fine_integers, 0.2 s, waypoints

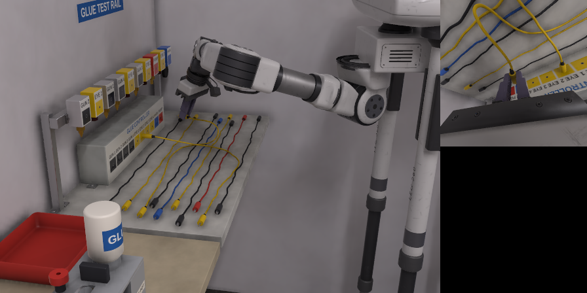R 705 -268 88, 32 -20 -93, 53 85 0, 12. Base. Camera 588 1285 573, 1 -93 -36, -100 0 -1
70499,-26805,8827,7596,26633,-1485,1224,0,0,0

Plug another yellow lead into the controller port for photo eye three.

73488,-23794,6827,4582,27227,-906,23,-3,21,2
